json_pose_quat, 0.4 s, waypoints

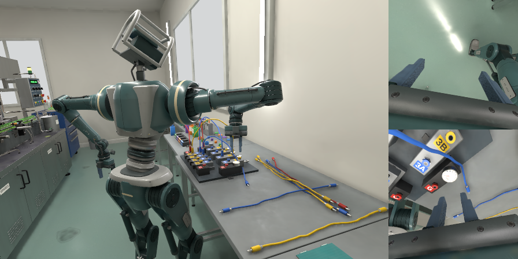R 282 -345 984, -37 -12 -92, 31 -95 0, 29. L 89 404 791, 0 -2 -100, 0 -100 2, 110. Base. Camera -699 -647 1332, 86 47 -22, 47 -88 -6
{"right": {"position": [0.282, -0.345, 0.984], "rotation": [0.029, 0.968, 0.152, -0.198], "gripper": 0.029}, "left": {"position": [0.089, 0.404, 0.791], "rotation": [0.008, 1.000, 0.000, -0.001], "gripper": 0.110}, "base": [0.000, 0.000, 0.000]}

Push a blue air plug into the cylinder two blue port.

{"right": {"position": [0.223, -0.406, 0.931], "rotation": [0.063, 0.934, 0.220, -0.274]}}
